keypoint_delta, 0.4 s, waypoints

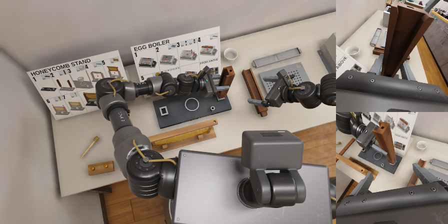R 325 996 429, -55 72 42, 60 0 80, 110. L 203 1082 506, 88 42 23, 25 0 -97, 44. Base. Camera 1284, -4 95 32, 100 5 0

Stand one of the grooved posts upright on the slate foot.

R500501501501499500501499500 L500514500498502510503502490
